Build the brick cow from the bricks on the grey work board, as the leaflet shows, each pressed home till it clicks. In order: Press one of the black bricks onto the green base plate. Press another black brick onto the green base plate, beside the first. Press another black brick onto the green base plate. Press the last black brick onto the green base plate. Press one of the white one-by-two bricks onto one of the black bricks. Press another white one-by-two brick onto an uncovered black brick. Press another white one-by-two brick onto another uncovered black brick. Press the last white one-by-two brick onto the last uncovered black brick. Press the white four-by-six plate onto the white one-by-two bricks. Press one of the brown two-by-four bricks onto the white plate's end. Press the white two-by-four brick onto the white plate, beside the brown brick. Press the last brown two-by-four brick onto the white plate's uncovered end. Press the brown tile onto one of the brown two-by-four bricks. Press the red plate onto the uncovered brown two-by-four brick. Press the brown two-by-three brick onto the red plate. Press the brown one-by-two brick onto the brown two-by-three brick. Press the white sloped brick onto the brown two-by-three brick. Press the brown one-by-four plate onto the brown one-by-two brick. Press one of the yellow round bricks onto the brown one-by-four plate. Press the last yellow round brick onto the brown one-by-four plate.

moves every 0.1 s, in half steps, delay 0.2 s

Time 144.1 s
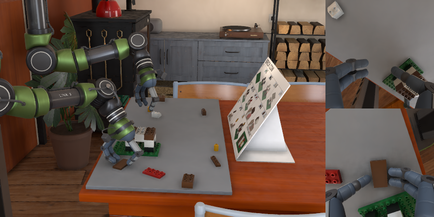C519 R468649545500600500412500548034t500474630i512525631m488525630e390576497 L486624611500600500550500413047t500533632i512469632m488469632e394576603

Lt500498500i500501500m500501500
Lt500491496i500506498m500506498
Lt500497500i500503500m500503500
Lt500495498i500505499m500505499
Rt500505500i500495500m500495501 Lt500502502i500500501m500499501
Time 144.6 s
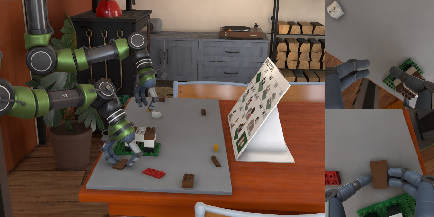C519 R468649545500600500412500548034t500474630i512525631m488525630e390576497 L486624611500600500550500413037t500527629i512473630m488473630e394576603

Rm500495501 Lm500499501
Rt500505500i500495500m500495500
Rt500505500i500495500m500494500
Rt500502499i500499499m500498499
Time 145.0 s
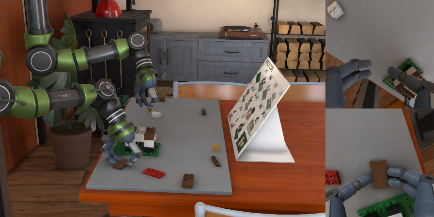C519 R468649545500600500412500548028t500477630i512522631m488522631e390576497 L486624611500600500550500413032t500525629i512476630m488476630e394576603

Rt500503497i500498498m500498498
Rt500503498
Rt500504499i500497499m500496499
hold
R499498498
hold
R499498498
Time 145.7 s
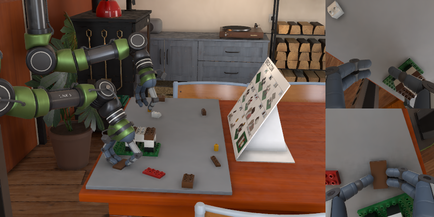C519 R468649545500600500412500548024t500479629i512520630m488520631e390576497 L486624611500600500550500413033t500526630i512476631m488475631e394576603

hold
R499498498
R499496498
hold
R499496498
R498496501t500502499i500497499
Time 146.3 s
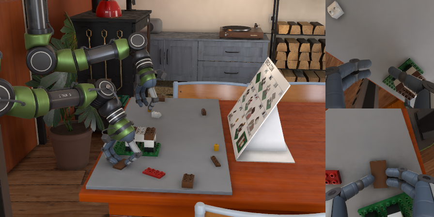C519 R468648545500600500412500548021t500481629i512520630m488519631e390576497 L486624611500600500550500413033t500526630i512476631m488475631e394576603

R498484501
R500468504t500503499
R509442514500492500500
R525412532500482500500
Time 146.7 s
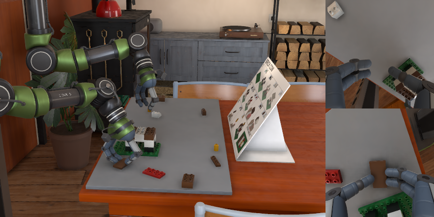C519 R468647546500600500412500548021t500481629i512519630m488519631e390576497 L486624611500600500550500413033t500526630i512476631m488475631e394576603

R543398557500470500500
R562400581500462500500
R575424599500460500500
R585454612500460500500
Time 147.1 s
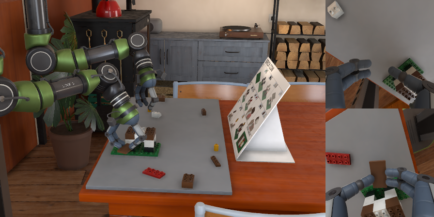C519 R472635551500600500408500539021t500481629i512519630m488519631e392576498 L486624611500600500550500413033t500526630i512476631m488475631e394576603

R579480604502464499500
R563494585502472499500
R540500554502482499500
R520500528
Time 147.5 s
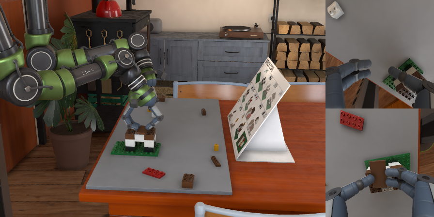C519 R485627568500600499402500518021t500481629i512519630m488519631e404573510 L486624611500600500550500413033t500526630i512476631m488475631e394576603

hold
hold
hold
hold
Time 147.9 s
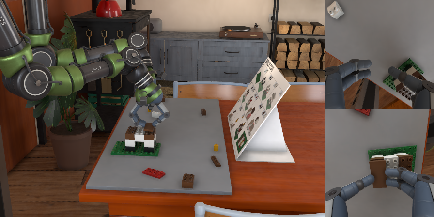C519 R489628573500600500401500513021t500481629i512519630m488519631e409571515 L486624611500600500550500413033t500526630i512476631m488475631e394576603

hold
hold
R498498496
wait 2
R499504498501498493500
R500508500500498487500
R498512501
